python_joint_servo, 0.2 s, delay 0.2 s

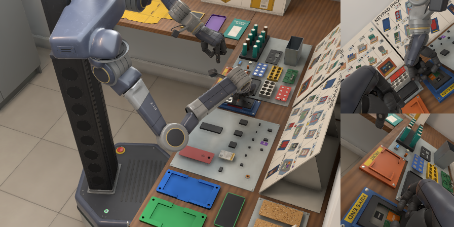R joints 26 50 -65 82 69 -73 -27, 486 -2 778, -11 6 -99, 35 94 1, 9, tips 18 30 107, 18 64 108, 6 43 70, -10 41 62, -22 40 56. L joints 71 70 -103 136 27 -55 51, 409 116 876, 28 -14 -95, -85 42 -32, 0, tips 21 -44 81, 17 -48 125, 6 -44 74, -10 -40 66, -22 -38 59. Torso joints 479. Base. Camera 439 -1351 1992, -11 72 -69, 99 10 -6
right.servo_j([0.457, 0.866, -1.130, 1.430, 1.196, -1.269, -0.473])
right.gripper.move(0.009)
right.move_thumb(0.018, 0.030, 0.107)
right.move_index(0.018, 0.064, 0.108)
right.move_middle(0.006, 0.043, 0.070)
right.move_ring(-0.010, 0.041, 0.062)
right.move_little(-0.022, 0.040, 0.056)
left.servo_j([1.242, 1.220, -1.802, 2.370, 0.463, -0.957, 0.893])
left.gripper.move(0.000)
left.move_thumb(0.021, -0.044, 0.081)
left.move_index(0.017, -0.048, 0.125)
left.move_middle(0.006, -0.044, 0.074)
left.move_ring(-0.010, -0.040, 0.066)
left.move_little(-0.022, -0.038, 0.059)
torso.move(0.479)
base.move(0.000, 0.000, 0.000)

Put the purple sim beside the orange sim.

right.servo_j([0.448, 0.916, -1.093, 1.413, 1.233, -1.309, -0.475])
right.gripper.move(0.010)
right.move_index(0.017, 0.065, 0.108)
right.move_middle(0.006, 0.043, 0.073)
right.move_ring(-0.010, 0.041, 0.064)
right.move_little(-0.021, 0.040, 0.057)
left.move_thumb(0.021, -0.045, 0.081)
left.move_middle(0.006, -0.043, 0.074)
left.move_ring(-0.010, -0.040, 0.067)
